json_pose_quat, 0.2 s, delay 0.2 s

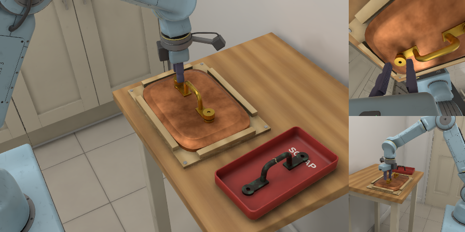R 549 32 68, 0 0 -100, -28 -96 0, 33. Camera 198 -744 709, 29 69 -67, 89 -45 -8
{"arm": {"position": [0.549, 0.032, 0.068], "rotation": [0.000, 0.990, -0.141, 0.000], "gripper": 0.033}}

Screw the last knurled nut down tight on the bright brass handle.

{"arm": {"position": [0.547, 0.032, 0.054], "rotation": [0.000, 0.990, -0.143, -0.001], "gripper": 0.032}}
